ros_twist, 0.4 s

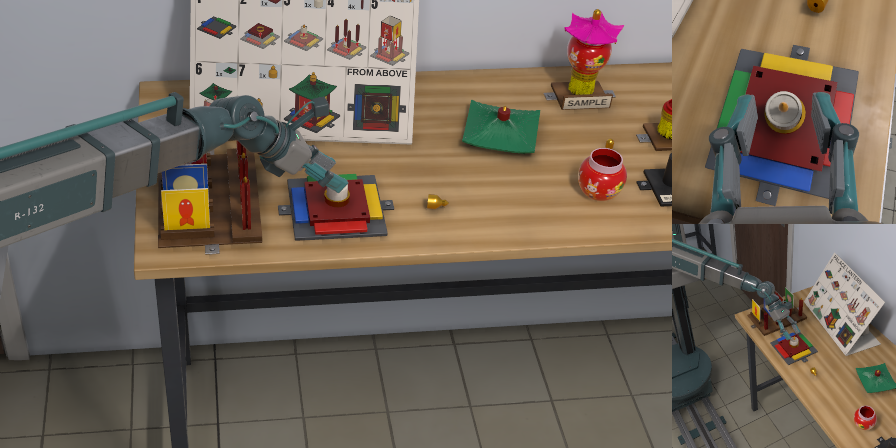R 659 417 83, 71 19 -68, 25 -97 0, 47. Base. Camera 458 -1062 1284, 11 74 -66, 99 -11 3

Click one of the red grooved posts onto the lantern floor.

twist: {linear: {x: -0.162, y: -0.056, z: 0.134}, angular: {x: -0.01, y: 0.06, z: -0.22}}
gripper: {position: 0.034}
cmd_vel: {linear: {x: 0.000, y: 0.000}, angular: {z: 0.000}}
